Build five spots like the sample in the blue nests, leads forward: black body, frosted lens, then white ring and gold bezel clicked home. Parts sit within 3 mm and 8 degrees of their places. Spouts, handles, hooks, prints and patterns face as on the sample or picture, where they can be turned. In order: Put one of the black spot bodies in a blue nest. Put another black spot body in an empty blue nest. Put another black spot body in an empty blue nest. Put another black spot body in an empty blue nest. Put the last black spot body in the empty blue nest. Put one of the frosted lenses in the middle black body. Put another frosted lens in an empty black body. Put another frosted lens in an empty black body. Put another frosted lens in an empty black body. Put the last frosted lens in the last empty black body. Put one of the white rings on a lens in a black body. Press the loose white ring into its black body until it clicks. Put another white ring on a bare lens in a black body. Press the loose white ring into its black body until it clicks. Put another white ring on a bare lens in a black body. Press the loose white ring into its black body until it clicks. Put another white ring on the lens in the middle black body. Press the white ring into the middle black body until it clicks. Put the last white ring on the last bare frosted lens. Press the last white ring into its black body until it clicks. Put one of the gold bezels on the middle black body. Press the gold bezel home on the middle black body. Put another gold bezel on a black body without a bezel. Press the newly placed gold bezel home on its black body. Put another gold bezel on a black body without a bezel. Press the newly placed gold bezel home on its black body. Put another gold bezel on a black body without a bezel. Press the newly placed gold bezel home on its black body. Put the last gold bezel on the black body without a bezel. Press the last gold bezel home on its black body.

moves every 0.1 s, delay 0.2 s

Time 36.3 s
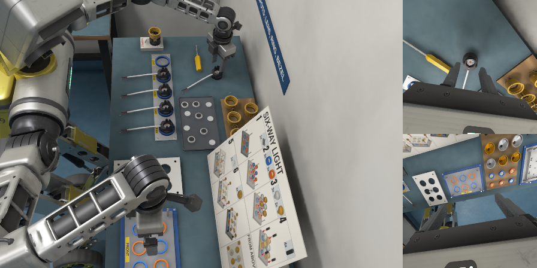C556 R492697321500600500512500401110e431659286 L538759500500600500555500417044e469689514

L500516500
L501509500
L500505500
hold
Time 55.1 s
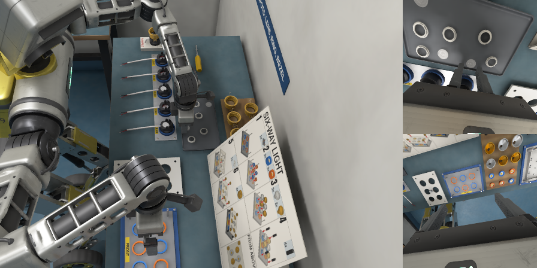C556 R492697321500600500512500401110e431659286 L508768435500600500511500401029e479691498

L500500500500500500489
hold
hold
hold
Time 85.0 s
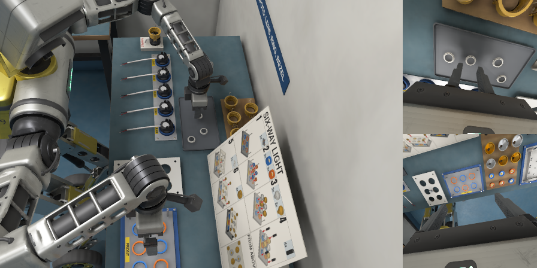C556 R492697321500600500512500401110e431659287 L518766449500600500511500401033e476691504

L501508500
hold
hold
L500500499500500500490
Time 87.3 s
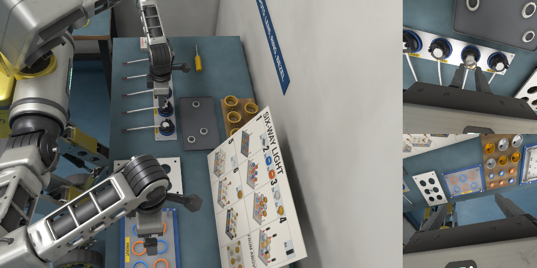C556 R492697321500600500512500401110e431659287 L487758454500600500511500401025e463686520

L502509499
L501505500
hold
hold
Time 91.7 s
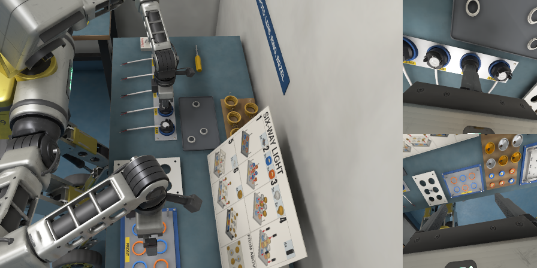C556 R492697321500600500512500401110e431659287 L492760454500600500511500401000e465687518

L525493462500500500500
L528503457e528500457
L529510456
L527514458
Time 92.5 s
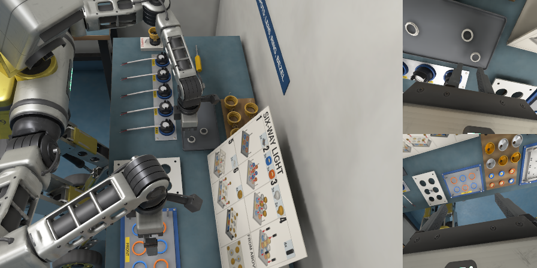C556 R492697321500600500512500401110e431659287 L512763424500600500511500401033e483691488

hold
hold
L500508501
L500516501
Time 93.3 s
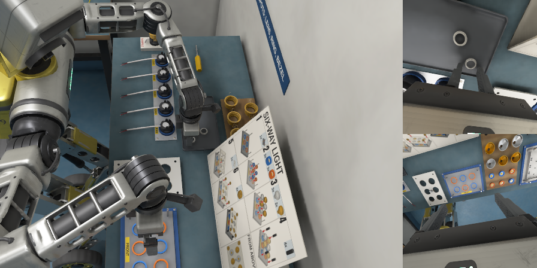C556 R492697321500600500512500401110e431659287 L512769424500600500511500401033e483694487

L500500500500500500490
hold
hold
hold
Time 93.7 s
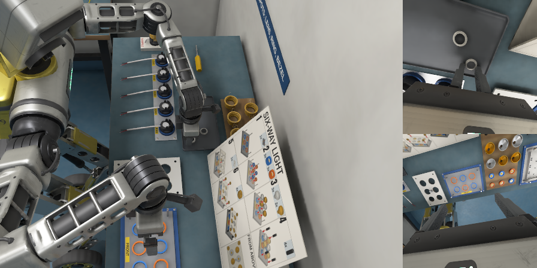C556 R492697321500600500512500401110e431659287 L512770424500600500511500401025e483695487

L500495500500500500497
L499488501
L493479503
L486474506e497481514
L477476510
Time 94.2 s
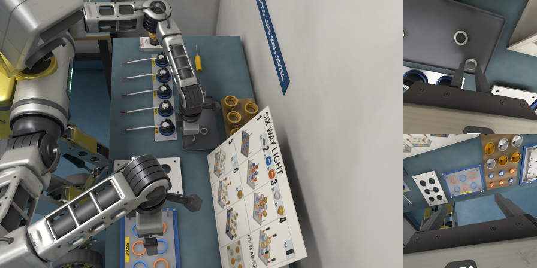C556 R492697321500600500512500401110e431659287 L511765424500600500511500401025e483692488

L470481513
L466486515
L466491515
L470501513
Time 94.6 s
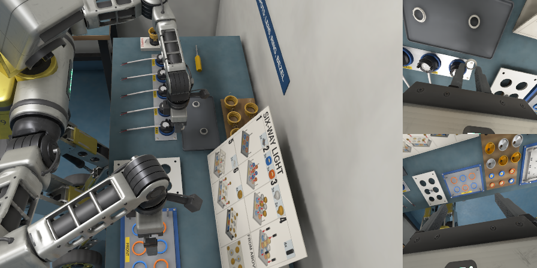C556 R492697321500600500512500401110e431659287 L501756429500600500511500401025e481686495

L477509510
L489514505
L499515502
L502513500
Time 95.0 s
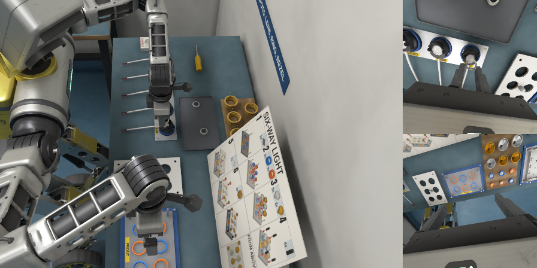C556 R492697321500600500512500401110e431659287 L489758434500600500511500401025e477687503

L502510500
L501505500
hold
L500500500
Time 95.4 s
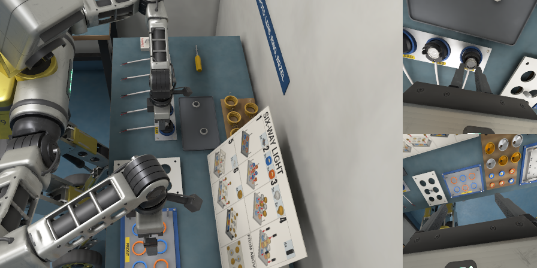C556 R492697321500600500512500401110e431659287 L489763434500600500511500401025e477689502

hold
L500500500500500500504
hold
L500499500
L500493500e500492501
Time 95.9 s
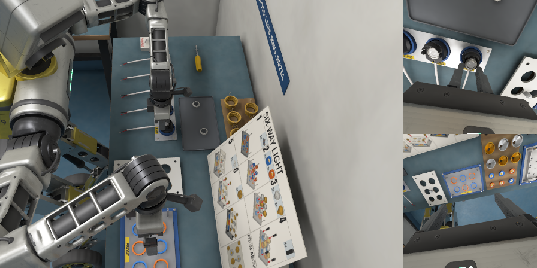C556 R492697321500600500512500401110e431659287 L489763434500600500511500401029e477689502

L501488500
L506492500
L510499501500500500471
L507502501
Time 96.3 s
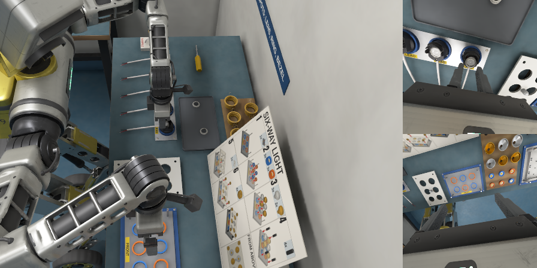C556 R492697321500600500512500401110e431659287 L490759434500600500511500401029e477687502

L502503500
L500504500
L500506500
L501505500
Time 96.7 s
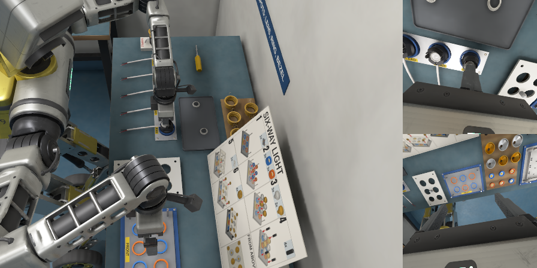C556 R492697321500600500512500401110e431659287 L492760434500600500511500401000e477687502

L501503500
L503502501
L504503501
L504503501
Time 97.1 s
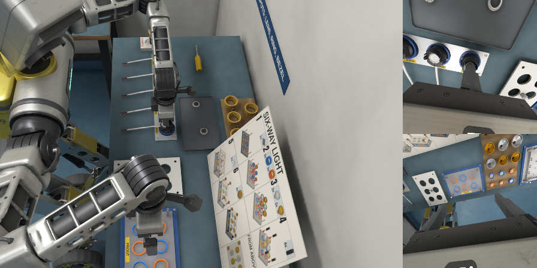C556 R492697321500600500512500401110e431659287 L493761434500600500511500401000e477688502

L504504501
hold
hold
hold
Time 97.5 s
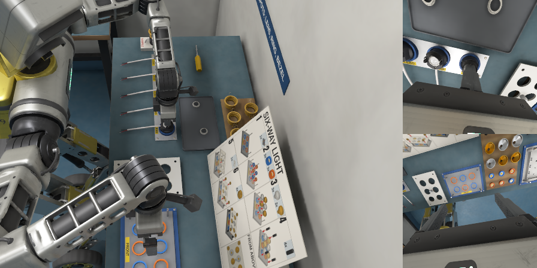C556 R492697321500600500512500401110e431659287 L494762435500600500511500401000e477689502

hold
L499498499
L498498499
L498502500
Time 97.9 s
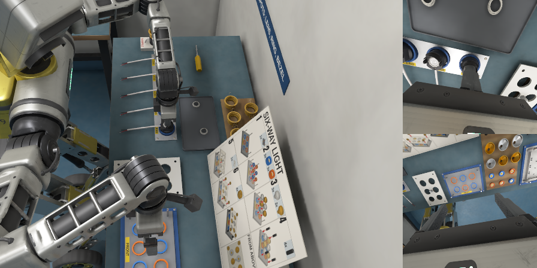C556 R492697321500600500512500401110e431659287 L494762434500600500511500401000e477689502

L499507501
L499509501
L498512501
L498515502
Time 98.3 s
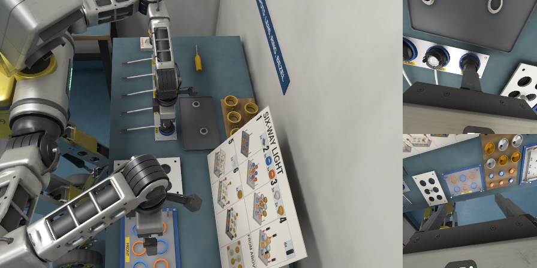C556 R491697321500600500512500401110e431659287 L494763434501600500511500401000e477689502

L498517502
hold
hold
L499499501
L502483500
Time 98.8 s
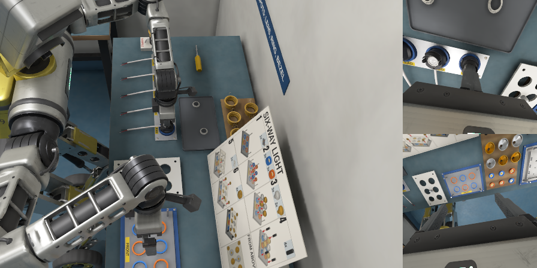C556 R491697321500600500512500401110e431659287 L494763434501600500511500401000e477689502

L514475498e501484498
L526480498500500500533
L537493497
L542504497
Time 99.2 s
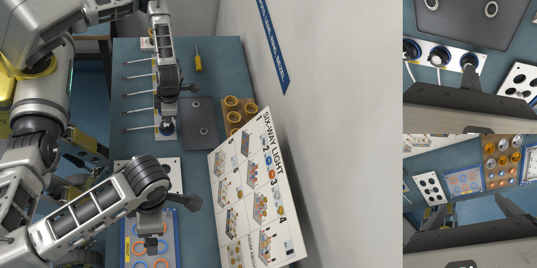C556 R492696321500600500512500401110e431659287 L498756434500600500511500401000e478685501

L542511497
L539515497
L530518498
L520518499
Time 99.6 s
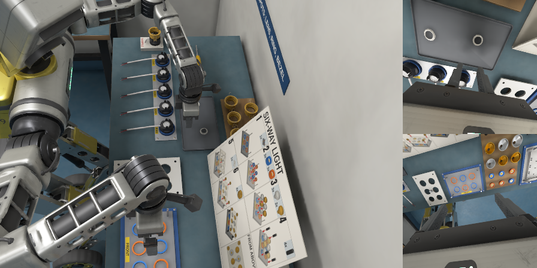C556 R492697321500600500512500401110e431659287 L515758433499600500511500401033e481689493

L510512499
hold
hold
hold
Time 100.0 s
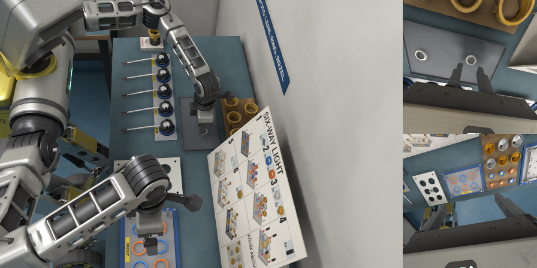C556 R492697321500600500512500401110e431659287 L523764433499600500511500401033e482692490

L500509500
L500516500e500505498
L500514500
L500507500
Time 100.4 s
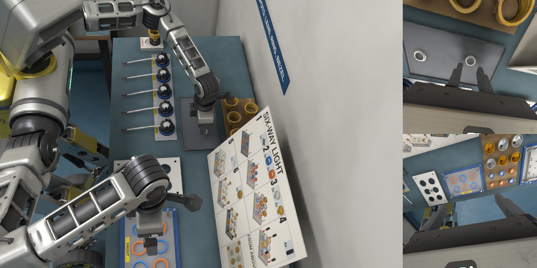C556 R492697321500600500512500401110e431659287 L523766433500600500511500401033e482693490

L500504500
hold
hold
L500500500500500500490
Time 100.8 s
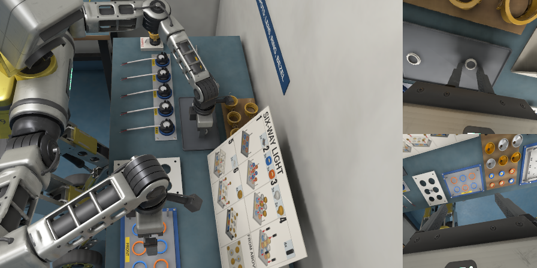C556 R492697321500600500512500401110e431659287 L523770433500600500511500401033e482694489

hold
hold
hold
hold
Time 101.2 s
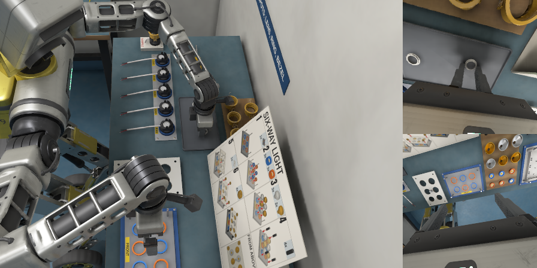C556 R492697321500600500512500401110e431659287 L523770433500600500511500401025e482694489

L500500500500500500497
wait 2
L500494500
L498487502
L491481510
L482477519
L475479527
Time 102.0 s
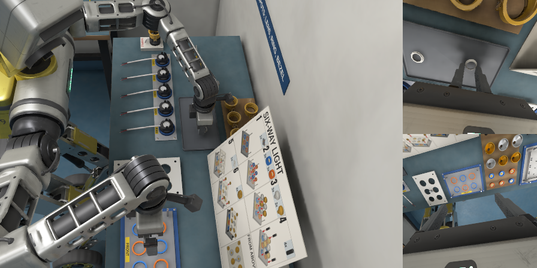C556 R492697321500600500512500401110e431659287 L521765435500600500511500401025e481692492

L471483533e481486540
L468488535e476487541
L467491536e474491538
L468493536e471494537
